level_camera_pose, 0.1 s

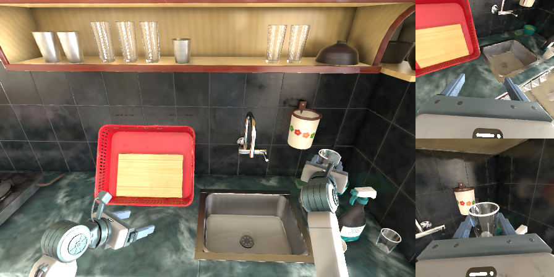R 389 405 570, 53 7 85, 85 0 -53, 57. L -209 526 434, 43 57 70, 85 1 -52, 92. Head 2 29. Camera 960, 0 49 87, 100 0 0
R597601392553507585585500447057 L448631359543557570585501448092 E500500

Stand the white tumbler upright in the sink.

R590587399551506586586500449055
